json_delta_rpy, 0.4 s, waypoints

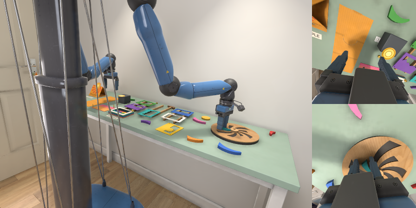R 357 -585 30, 0 0 -100, 88 -47 0, 33. L 504 251 113, 0 0 -100, 0 -100 0, 94. Base. Camera -563 -552 379, 89 35 -28, 38 -92 6

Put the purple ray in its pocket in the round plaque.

{"right": {"position": {"x": -0.9, "y": 2.9, "z": 18.6}, "rotation": {"roll": 0.0, "pitch": 0.0, "yaw": -1.0}}, "left": {"position": {"x": 0.0, "y": 0.1, "z": 0.1}}, "base": {"forward": -0.1, "left": -0.1, "turn_left": 0.0}}
